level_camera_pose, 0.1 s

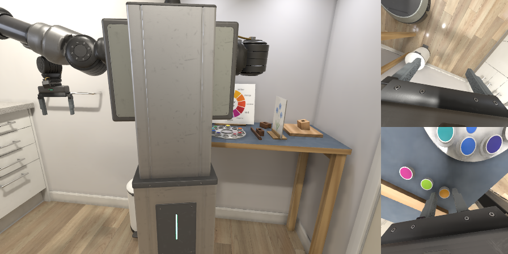R 28 321 1029, 0 100 0, 65 0 -76, 38. L -612 196 895, 0 100 0, -100 0 -9, 110. Base. Camera 1170, 0 28 96, 100 0 0
R507580507500600500565500424038 L347549474500600500400500491110 B500500500

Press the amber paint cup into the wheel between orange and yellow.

R507582507500600500565500424038
